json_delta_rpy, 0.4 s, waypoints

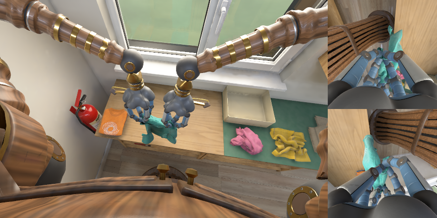R 373 8 1263, -28 8 -95, -65 71 26, 0, tips 0 4 177, 15 -2 175, 4 24 179, -22 1 175. L 374 154 1262, -29 -9 -95, 68 68 -27, 5, tips 0 13 181, 13 0 181, 0 -12 181, -14 0 181. Base. Camera 102 11 1895, 46 7 -88, 15 -99 0

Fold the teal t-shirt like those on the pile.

{"right": {"position": {"x": -19.5, "y": 2.4, "z": -40.7}, "rotation": {"roll": -0.1, "pitch": 0.7, "yaw": -0.1}, "thumb": {"thumb_x": 0.0, "thumb_y": 10.9, "thumb_z": -6.0}, "index": {"index_x": -12.0, "index_y": 2.0, "index_z": -7.0}, "middle": {"middle_x": -4.9, "middle_y": -22.1, "middle_z": -12.1}, "ring": {"ring_x": 13.1, "ring_y": -1.1, "ring_z": -6.0}}, "left": {"position": {"x": -19.0, "y": 2.4, "z": -40.0}, "rotation": {"roll": -0.1, "pitch": 0.5, "yaw": 0.0}, "grip": 0.00, "thumb": {"thumb_x": 0.0, "thumb_y": -30.4, "thumb_z": -20.8}, "index": {"index_x": -40.8, "index_y": -0.1, "index_z": -31.5}, "middle": {"middle_x": -0.2, "middle_y": 42.6, "middle_z": -32.6}, "ring": {"ring_x": 44.2, "ring_y": 0.0, "ring_z": -33.0}}}
